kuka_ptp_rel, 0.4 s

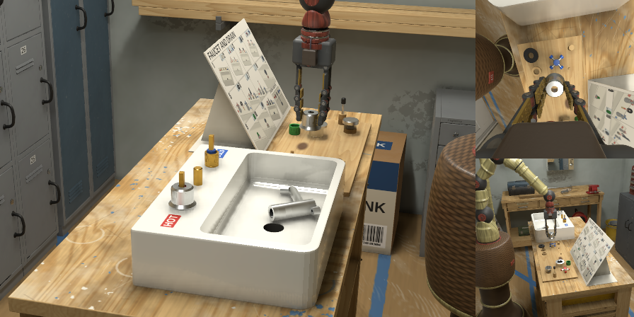R joints -15 -1 34 104 0 43 -93, 483 124 1012, 0 -1 -100, 95 32 0, 40. Torso joints 246. Base. Camera -470 1630 1606, 57 -73 -37, -79 -62 2

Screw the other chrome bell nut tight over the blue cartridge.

PTP_REL {A1 -6.89, A2 2.04, A3 -2.19, A4 -3.86, A5 0.03, A6 4.02, A7 -9.67}
GRIP(35.8)
